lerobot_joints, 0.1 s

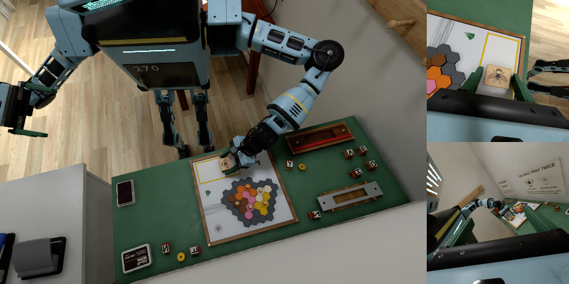R joints 45 52 9 120 -51 69 -13, 396 -236 381, 17 98 -7, 91 -18 -38, 110. L joints 96 72 -101 117 -76 38 -46, 417 241 37, 16 -62 -77, -97 -26 0, 63. Torso joints 459. Base. Camera 727 242 847, -45 -5 -89, -1 100 -6
{"right_j1.pos": 45.2, "right_j2.pos": 51.7, "right_j3.pos": 8.6, "right_j4.pos": 120.2, "right_j5.pos": -50.9, "right_j6.pos": 69.0, "right_j7.pos": -12.6, "right_grip.pos": 100, "left_j1.pos": 95.8, "left_j2.pos": 72.4, "left_j3.pos": -101.2, "left_j4.pos": 116.6, "left_j5.pos": -76.3, "left_j6.pos": 37.6, "left_j7.pos": -45.8, "left_grip.pos": 57, "t1.pos": 458.7, "forward.pos": 0.0, "left.pos": 0.0, "turn_left.pos": 0.0}

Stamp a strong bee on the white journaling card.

{"right_j1.pos": 45.2, "right_j2.pos": 51.7, "right_j3.pos": 8.6, "right_j4.pos": 120.2, "right_j5.pos": -50.9, "right_j6.pos": 69.1, "right_j7.pos": -12.6, "right_grip.pos": 100, "left_j1.pos": 96.8, "left_j2.pos": 72.9, "left_j3.pos": -100.3, "left_j4.pos": 117.6, "left_j5.pos": -76.3, "left_j6.pos": 39.0, "left_j7.pos": -44.6, "left_grip.pos": 57, "t1.pos": 458.8, "forward.pos": 0.0, "left.pos": 0.0, "turn_left.pos": 0.0}
